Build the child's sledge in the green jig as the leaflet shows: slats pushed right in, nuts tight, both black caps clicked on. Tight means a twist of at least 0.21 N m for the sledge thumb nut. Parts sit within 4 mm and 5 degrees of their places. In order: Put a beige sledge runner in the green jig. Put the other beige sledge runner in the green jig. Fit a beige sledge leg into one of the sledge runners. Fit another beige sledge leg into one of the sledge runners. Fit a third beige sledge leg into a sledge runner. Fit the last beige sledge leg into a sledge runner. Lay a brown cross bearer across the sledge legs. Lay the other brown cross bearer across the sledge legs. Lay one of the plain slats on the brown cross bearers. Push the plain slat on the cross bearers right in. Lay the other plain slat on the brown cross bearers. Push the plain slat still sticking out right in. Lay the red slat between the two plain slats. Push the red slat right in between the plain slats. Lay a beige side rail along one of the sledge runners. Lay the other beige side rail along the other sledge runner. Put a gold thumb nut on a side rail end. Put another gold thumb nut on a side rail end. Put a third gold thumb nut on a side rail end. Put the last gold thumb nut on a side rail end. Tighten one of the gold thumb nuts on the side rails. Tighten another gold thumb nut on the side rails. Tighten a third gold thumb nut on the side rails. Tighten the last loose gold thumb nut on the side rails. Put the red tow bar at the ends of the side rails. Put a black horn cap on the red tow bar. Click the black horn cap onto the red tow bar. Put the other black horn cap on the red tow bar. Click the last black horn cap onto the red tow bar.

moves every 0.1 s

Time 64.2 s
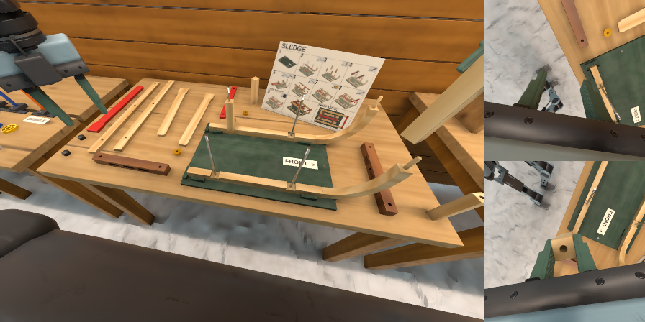C553 R574525303464592487464499593028e620500242 L418553320501600501577498563052e365522269 E510552

R451508515500521500500e493507517
R452512515500522501500e493509518
R453515514501522501500e491506517
R455517513501521500500
R459516512500519500500
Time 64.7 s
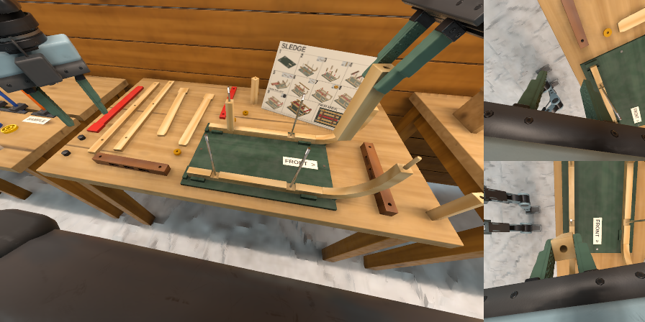C553 R550531310461592500500500600028e615502251 L418553320501600501577499563052e364522269 E510552

R471511510500514500500
R483507507500509500500
R493503503
R498501500500501500500
hold
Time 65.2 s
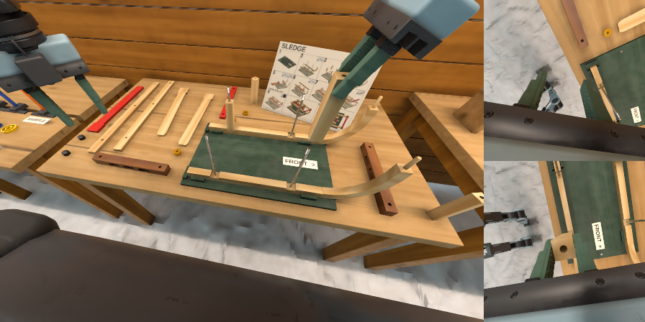C553 R539535314462592507519500598028e611500255 L418553320501600501577498563052e365522269 E510552

hold
R501508501
R501516501501500501500
R501518501
R501515500
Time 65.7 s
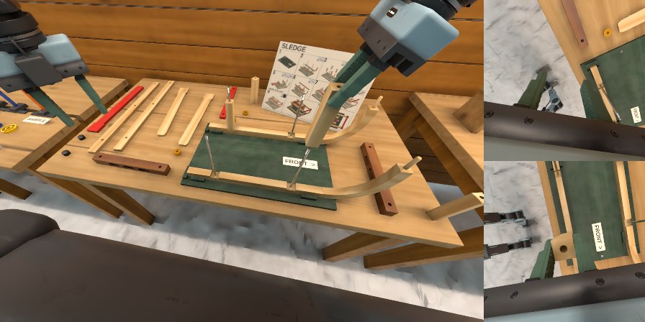C553 R539541314461592508519500598028e612503255 L418553320501600501577498563052e364522269 E510552

R501511500
R500508500
R500506500
R500505500
hold
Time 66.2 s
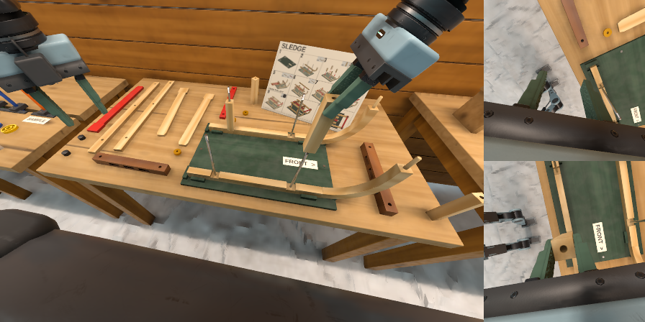C553 R539546314461592508519500598028e613505255 L418553320501600501577498563052e365522269 E510552

hold
hold
R500506500
R500512500
R500514500
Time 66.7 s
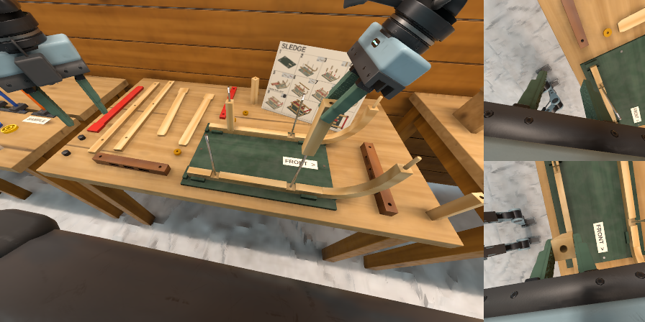C553 R539548314461592508519500598028e614506255 L418553320501600501577498563052e365522269 E510552

R500512500
R500508500
hold
hold
R500502500
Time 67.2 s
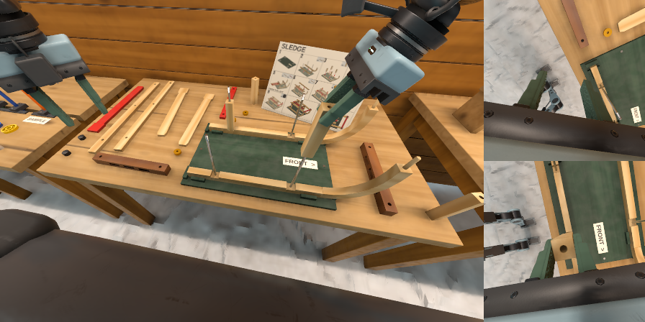C553 R539550314461592508519499598028e614507256 L418553320501600501577498563052e365522269 E510552

R499498500500500500500
R499499500
R499502499
R500506500
R500508500
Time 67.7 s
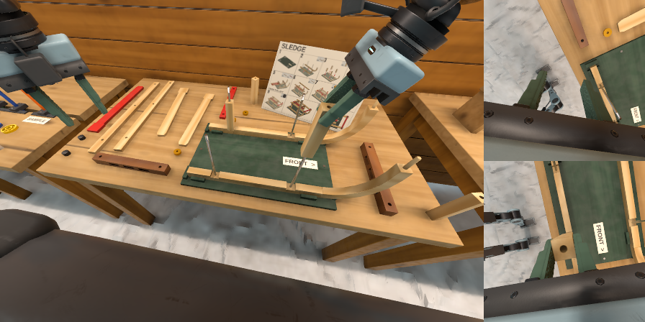C553 R539550314461592509519499598028e614506255 L418553320501600501577498563052e365522269 E510552

Re500500500
hold
hold
R500502500499500500500
R500498500
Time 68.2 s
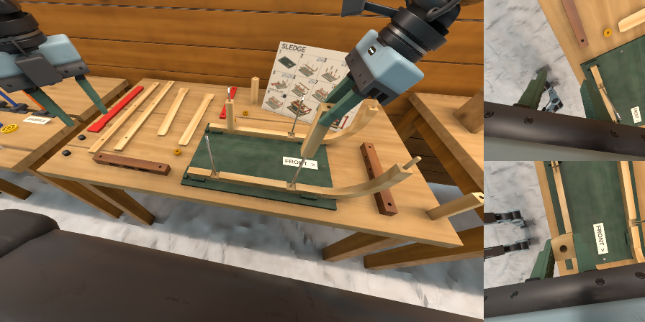C553 R539550314460591509519499598028e614506255 L418553320501600501577498563052e365522269 E510552

R500499500
R500503499500500501500
R500506499
R500508500
R500509500
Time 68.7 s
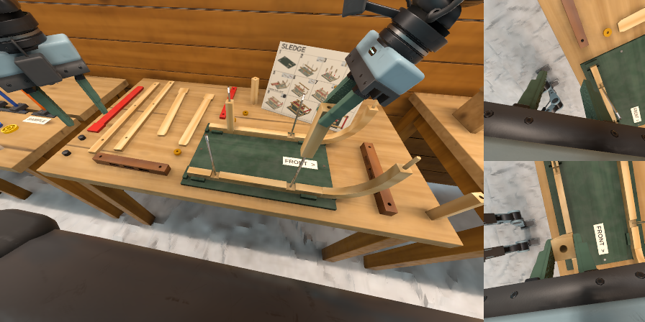C553 R539550314459591509519499598028e615506255 L418553320501600502577498563052e365522269 E510552

hold
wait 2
R500502501499500500500
R500498501
R500499501
R500503500500500501500
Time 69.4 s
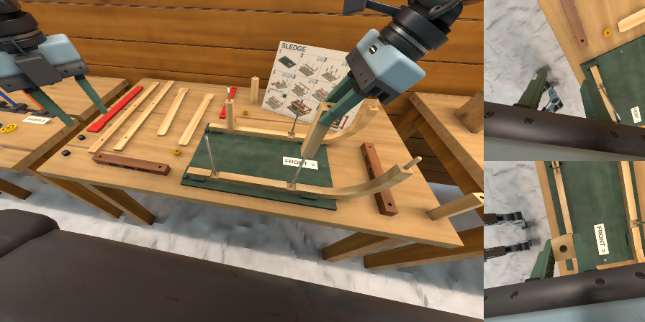C553 R538549314459591508519500598028e614506255 L418553320501600501577498563052e365522269 E510552

R500506500
R500508500
hold
hold
R500502501
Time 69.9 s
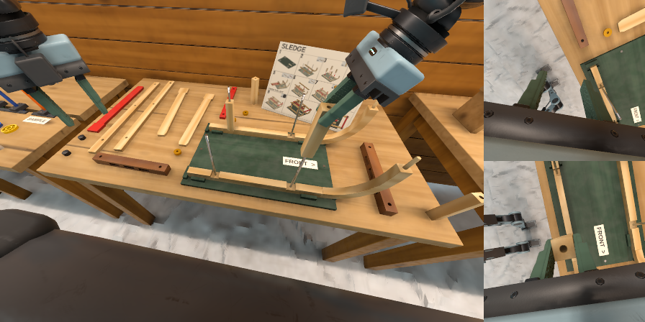C553 R539550314458590509519499598028e615507255 L418553320501600501577498563052e365522269 E510552

R499497501
R499499500500500501500
R499503499
R500506500
R500508500
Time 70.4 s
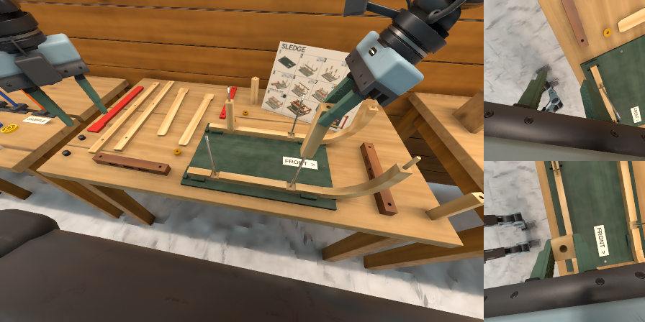C553 R538550314458590509519499598028e615507255 L418553320501600501577498563052e365522269 E510552

hold
hold
R500508501
hold
hold
R500502501
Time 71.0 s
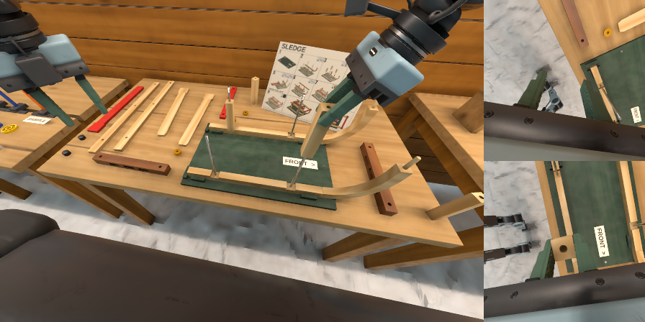C553 R538550314457590509519499598028e616508255 L418553320501600501577498563052e365522269 E510552

R500498501500500501500
R499499501
R499502500
R499506500
R500508500
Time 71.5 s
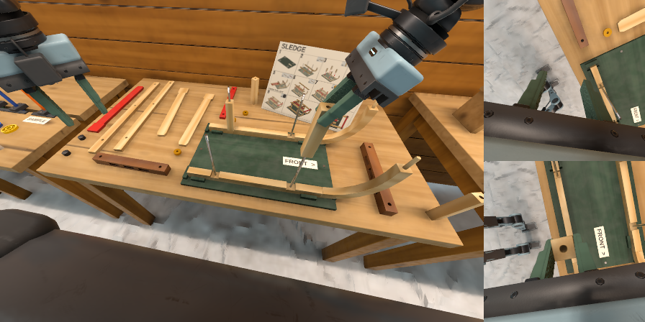C553 R538550314457590510519499598028e616508255 L418553320501600502577498563052e365522269 E510552

R500509501
hold
hold
hold
R500502500500500501500
R500498501
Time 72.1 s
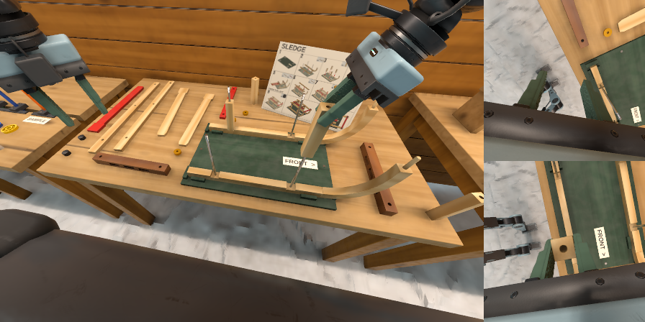C553 R538550314455589510519499598028e616508255 L418553320501600501577498563052e365522269 E510552

R499499501500500501500
R499502500
R499506499
R500508500500500501500
hold
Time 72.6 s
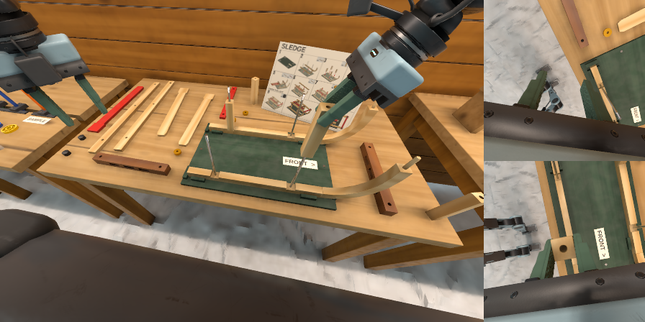C553 R538550314455588510519499598028e617509255 L418553320501600502577498563052e365522269 E510552

R500509501
hold
hold
R500502500500500501500
R500498500
R499499500500500501500
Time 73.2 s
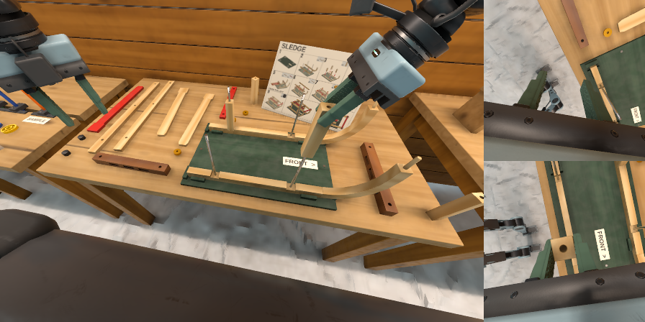C553 R538550314454588510519499598028e617509254 L418553320501600501577498563052e365522269 E510552

R499502500
R500506500
R500508500e501500499
hold
hold
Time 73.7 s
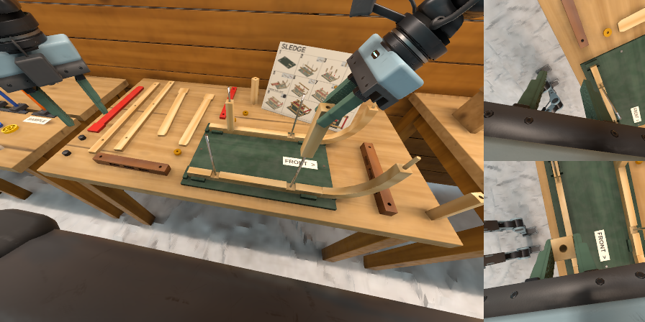C553 R538550314453587511520498598028e617509254 L418553320501600502577498563052e365522269 E510552

R502506501499499501500
R503505501
R502508501499500501500
R501511500499500500500
R501514500
